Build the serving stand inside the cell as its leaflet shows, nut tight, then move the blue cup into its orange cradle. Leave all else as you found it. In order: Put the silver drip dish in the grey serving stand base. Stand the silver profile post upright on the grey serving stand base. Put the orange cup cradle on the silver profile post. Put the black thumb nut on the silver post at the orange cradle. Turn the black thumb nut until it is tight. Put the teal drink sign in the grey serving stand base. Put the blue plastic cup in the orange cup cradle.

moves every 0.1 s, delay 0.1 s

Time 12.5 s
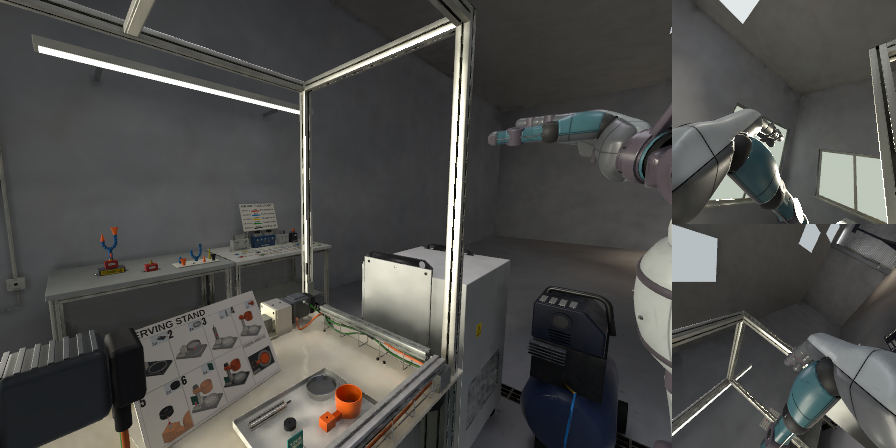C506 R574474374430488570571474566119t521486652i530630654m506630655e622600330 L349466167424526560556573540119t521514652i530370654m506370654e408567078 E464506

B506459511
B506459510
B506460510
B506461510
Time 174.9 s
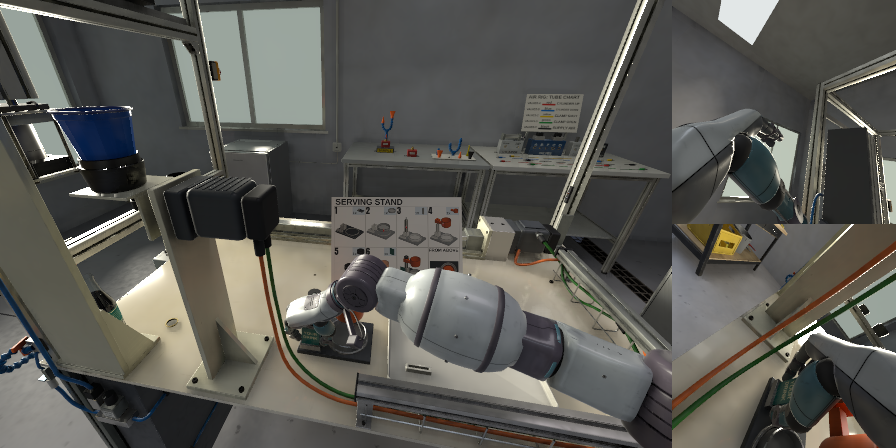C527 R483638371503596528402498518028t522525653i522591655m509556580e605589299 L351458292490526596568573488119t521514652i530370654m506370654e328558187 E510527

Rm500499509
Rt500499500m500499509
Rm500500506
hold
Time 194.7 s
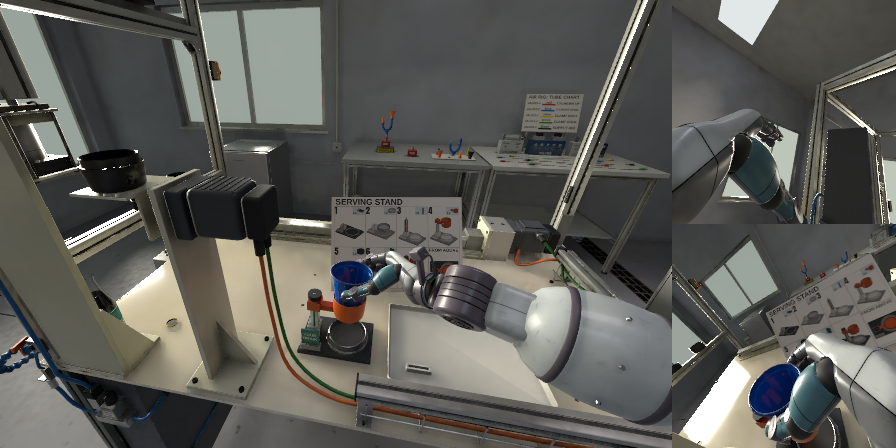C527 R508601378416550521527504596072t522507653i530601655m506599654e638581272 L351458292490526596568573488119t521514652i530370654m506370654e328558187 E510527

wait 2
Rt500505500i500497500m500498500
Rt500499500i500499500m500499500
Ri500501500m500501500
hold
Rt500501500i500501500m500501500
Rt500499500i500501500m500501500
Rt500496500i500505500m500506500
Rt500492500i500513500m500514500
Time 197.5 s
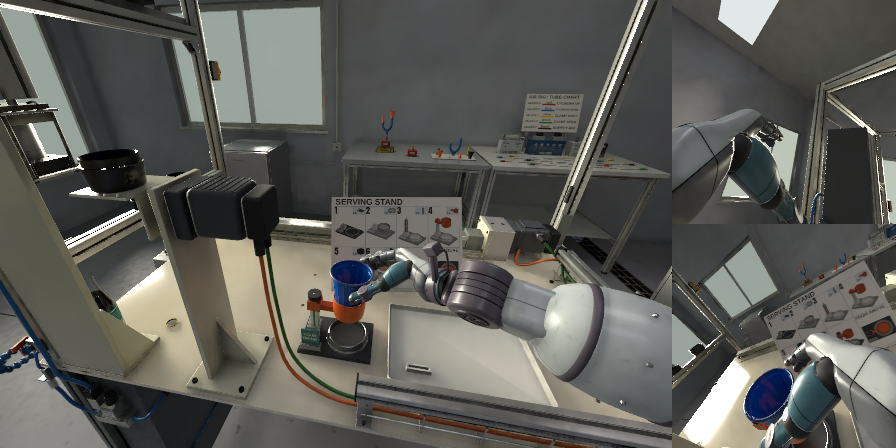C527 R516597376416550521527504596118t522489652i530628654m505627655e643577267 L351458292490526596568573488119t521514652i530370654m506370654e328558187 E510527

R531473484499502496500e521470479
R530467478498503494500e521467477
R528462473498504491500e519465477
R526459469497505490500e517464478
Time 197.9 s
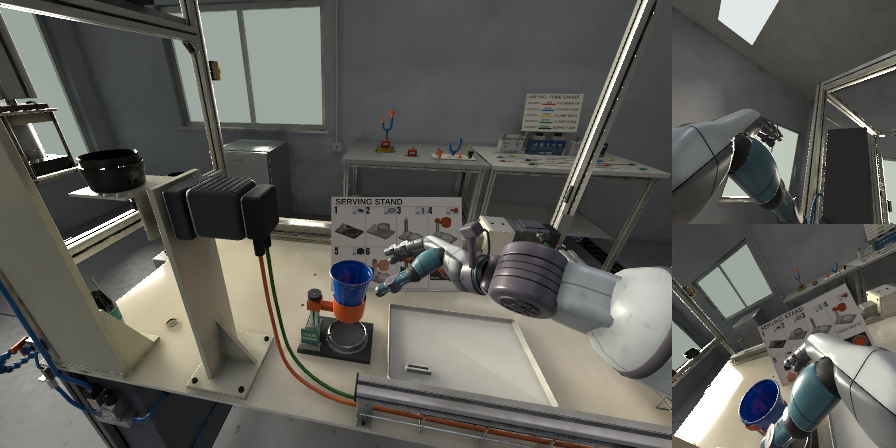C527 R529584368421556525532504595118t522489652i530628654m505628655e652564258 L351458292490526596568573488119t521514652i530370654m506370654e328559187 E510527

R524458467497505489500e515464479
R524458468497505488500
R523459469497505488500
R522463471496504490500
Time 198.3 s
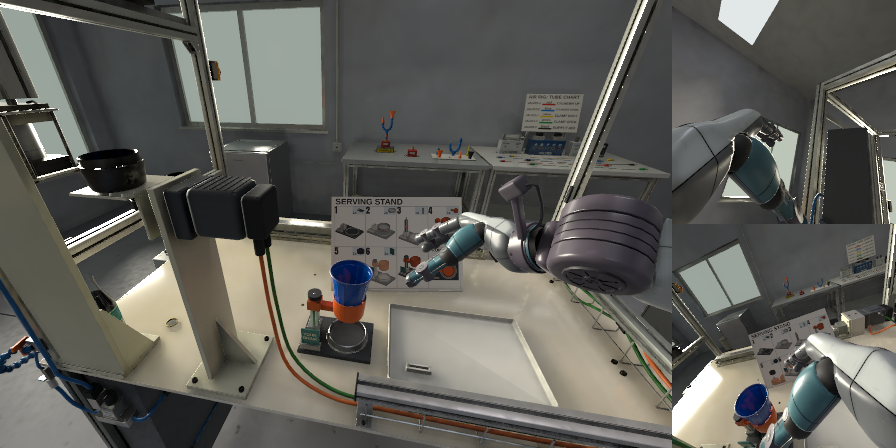C527 R540567355433568529541501591118t522489652i530628654m505628655e658551249 L351458292490526596568573488119t521514652i530370654m506370654e328558187 E510527

R517472478497503492500
R511480486498502494500
R505491494
R501497499
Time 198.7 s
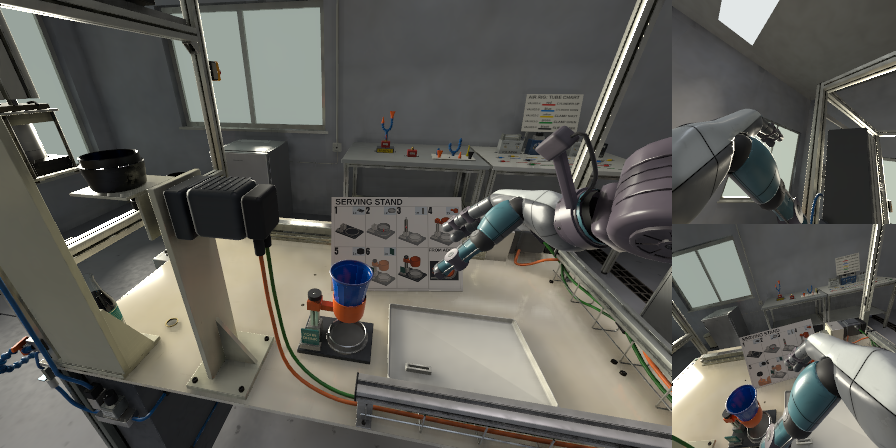C527 R545559348440574529544500590118t522489652i530628654m505628655e659545245 L351458292490526596568573488119t521514652i530370654m506370654e328558187 E510527

hold
hold
hold
hold
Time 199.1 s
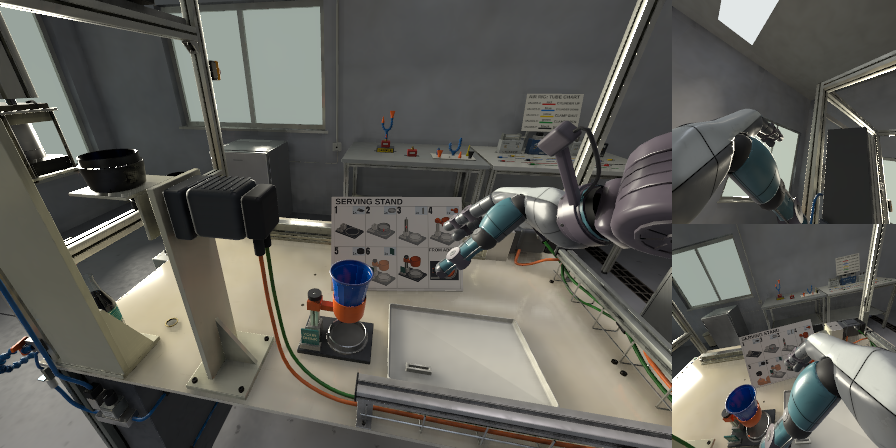C527 R545559348440574529544500590118t522489652i530628654m505628655e659545245 L351458292490526596568573488119t521514652i530370654m506370654e328558187 E510527

hold
hold
hold
hold
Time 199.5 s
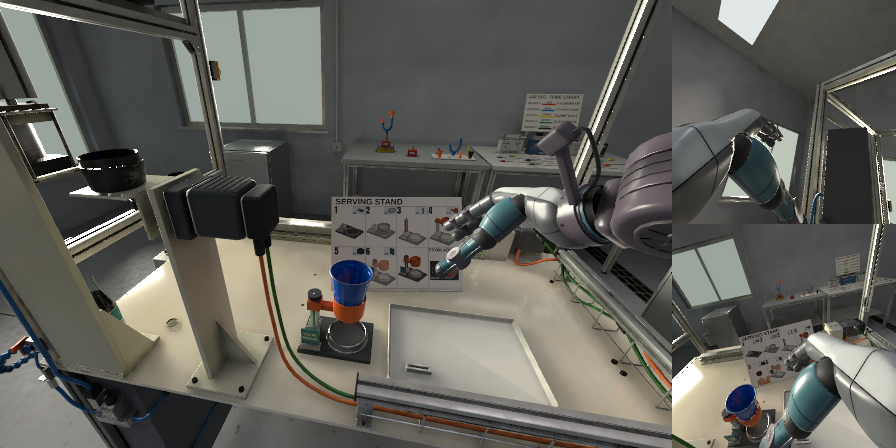C527 R545559348440574529544500590118t522489652i530628654m505628655e659545245 L351458292490526596568573488119t521514652i530370654m506370654e328558187 E510527

hold
hold
hold
hold
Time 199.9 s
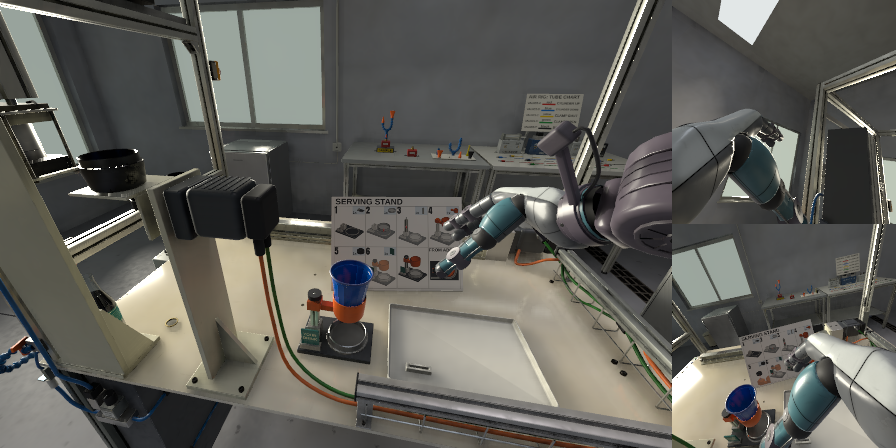C527 R545559348440574529544500590118t522489652i530628654m505628655e659545245 L351458292490526596568573488119t521514652i530370654m506370654e328558187 E510527

done
